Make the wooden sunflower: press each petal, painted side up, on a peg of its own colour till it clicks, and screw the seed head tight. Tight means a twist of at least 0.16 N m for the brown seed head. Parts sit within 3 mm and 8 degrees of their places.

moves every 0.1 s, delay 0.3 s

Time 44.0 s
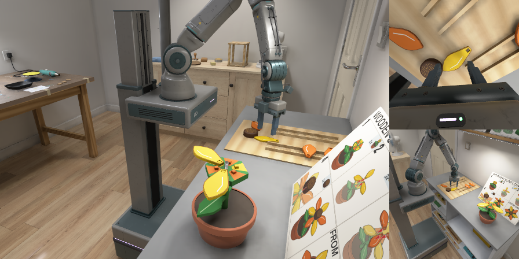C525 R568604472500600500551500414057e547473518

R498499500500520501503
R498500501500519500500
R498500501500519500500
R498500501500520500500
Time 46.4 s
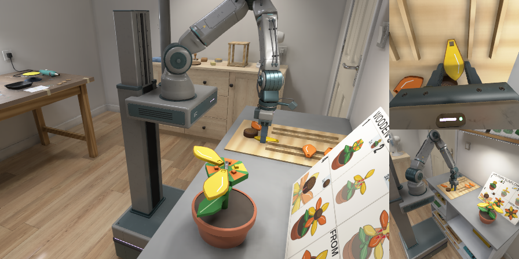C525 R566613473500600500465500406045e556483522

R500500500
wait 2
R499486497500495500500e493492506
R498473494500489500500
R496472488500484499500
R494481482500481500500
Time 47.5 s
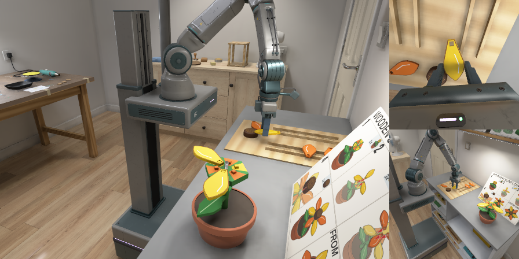C525 R565603467500600501489501401045e550476522

R493490478500481500500
R493490479500481500500
R494490479500480500500
R493490479500480499500
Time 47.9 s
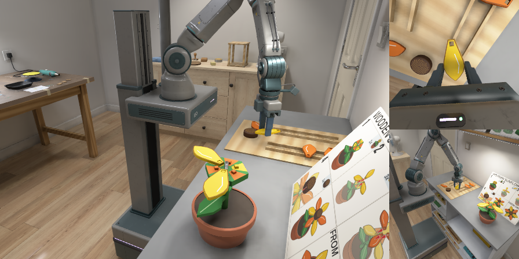C525 R562598458501600500518500402045e547473514

R493490478499480499500
R493490479499481499500
R494490479500481500500
R494489478500480500500
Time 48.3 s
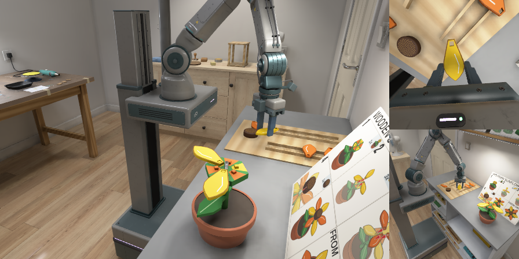C525 R559594450501600501545500411045e544471507

R493489478499480500500
R493490479499480499500
R493491479500481499500
R493490478500481500500
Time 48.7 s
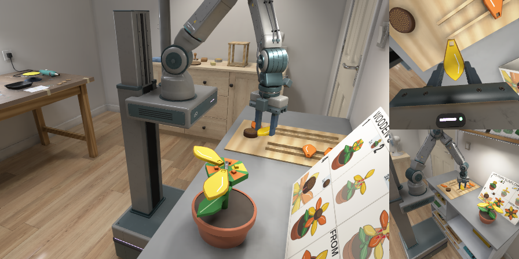C525 R556590441501600500568500427045e540469501

R493490479499480500500
R494489479499480500500
R493490479500480499500
R494490479500481499500
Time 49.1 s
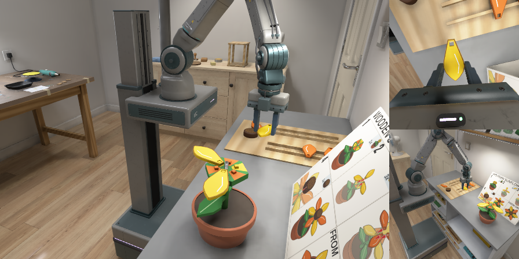C525 R554586432501600500586499449045e536468495

R493490479499481500500
R493490480499480500500
R493490479499480500500
R493490478500480499500
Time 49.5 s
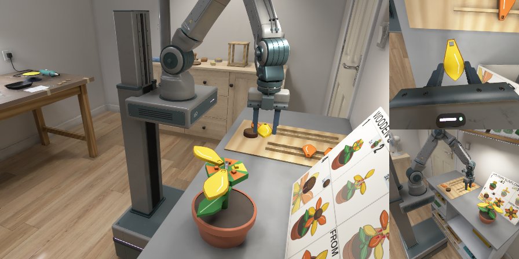C525 R551582423502600501597498475045e532467489

R494490479500481499500
R494490479499480499500
R493490479499480500500
R493490479499480500500
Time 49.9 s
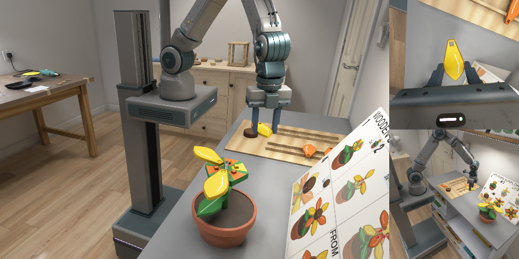C525 R548578414502600501600498504045e528467484

R493491478499481500500
R494491479499481499500
R493491479499480499500e496505487
R493491479499480500500e496506487
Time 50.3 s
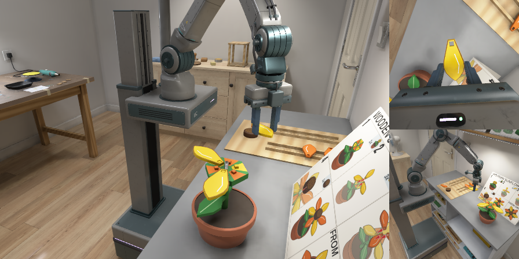C525 R545574406502600500595498532045e525468478

R493492478499481500500e494506486
R493493478499481500500
R493494478499480499500
R493494478499480499500
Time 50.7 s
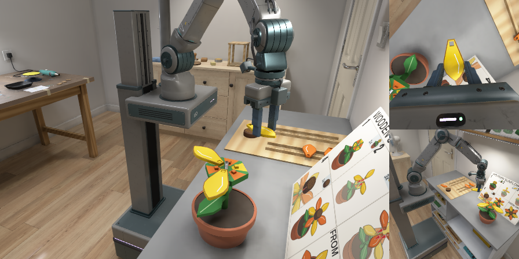C525 R543570397503600500582498557045e523469473

R493495478499480500500
R493495478499481500500
R493496477499481499500
R492497477499480499500
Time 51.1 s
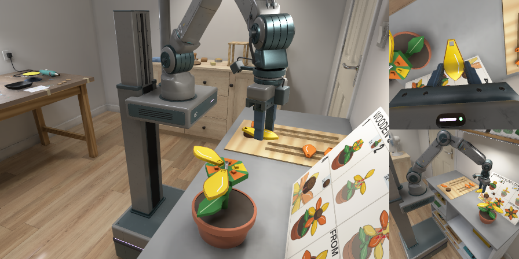C525 R540568388503600500562498578045e519472467

R492499477499480500500
R493499478499480500500
R493500477499481500500
R492500477499481499500
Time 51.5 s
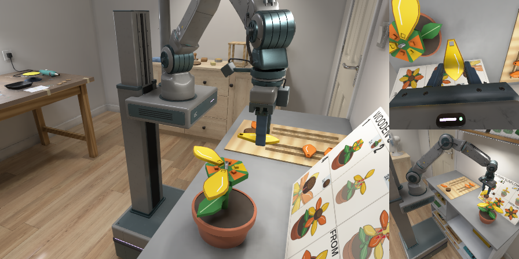C525 R537566378504600500538498593045e516476459

R493501477499481499500
R494501479499481499500
R495503484499483500500
R496504489499487500500
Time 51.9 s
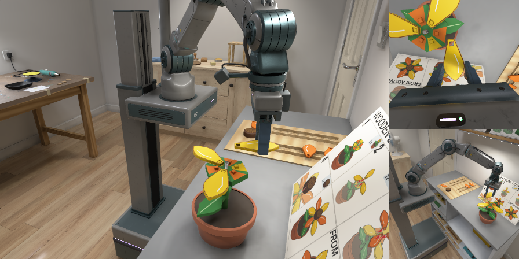C525 R534566369504600501511499599045e513482452

R498503494499492500500
hold
hold
hold
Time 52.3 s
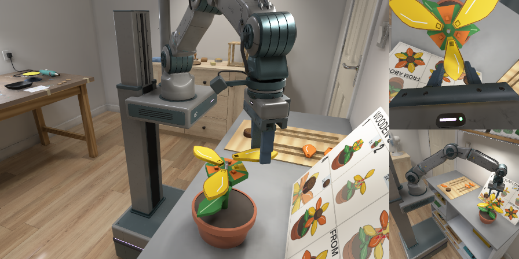C525 R532568363504600501488500599045e510488446

R501505500500501500500
R501509500
R501510500500501500500
R500506500
R500505500
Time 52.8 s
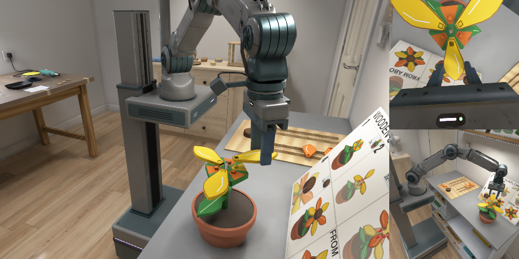C525 R532568362504600500487500599045e510488445

R500505500
R500505500
R500504500
R500503500
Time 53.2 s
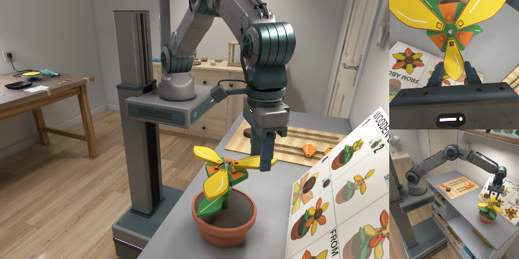C525 R532572362504600500488500599045e510489445

R500503500501500500500
hold
hold
R500503500501500500510
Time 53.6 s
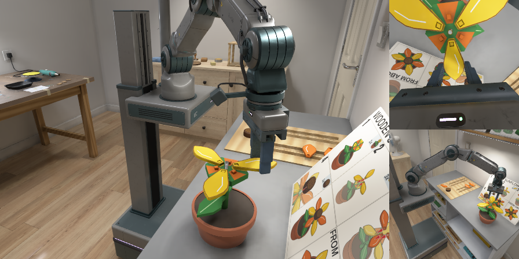C525 R532573362504600500488501599045e511490445

hold
R500501500
hold
R500498501
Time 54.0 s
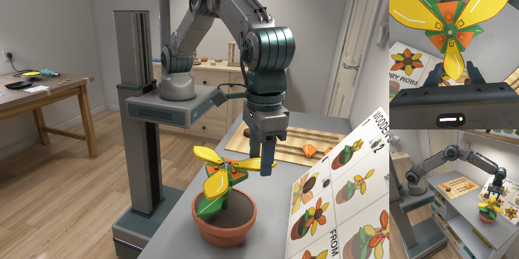C525 R532574362504600501488500599055e511490445

R500493500
R498487500
R489488499499500501500
R479494497499500502460
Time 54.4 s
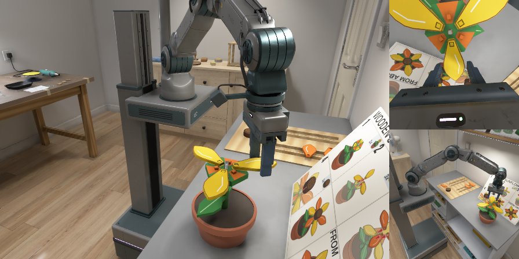C525 R532573362504600501488499599055e511490444

R473498496500499503460
R474501497500499503463
R483504498
R493506500
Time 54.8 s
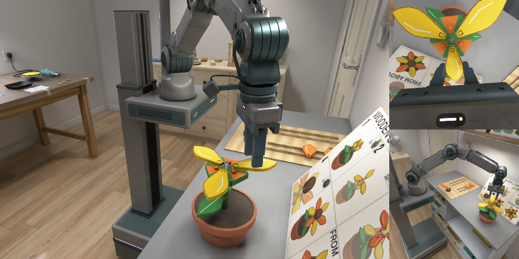C525 R526569362502600500488500599022e509488445

R498510500
R500512500
R500514500
R500517500
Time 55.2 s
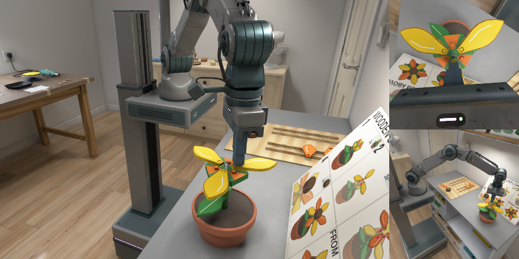C525 R520571361500600500487500599000e506488445

R500518500
hold
hold
R500504500
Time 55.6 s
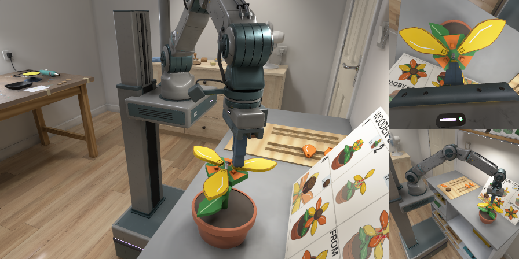C525 R520572361500600499487501599000e507488444

R501491502501501500510
R504482510500504500506
R507479523500508500500
R512492537500513500507e511471529
R516506547500516500510e514470534
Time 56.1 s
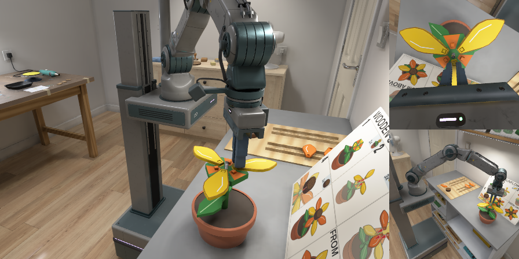C525 R520570361500600500488500599009e507488445

R518512553500517500500e514472535
R518512554500517500505
R517513553501517500500
R518513553501517500505
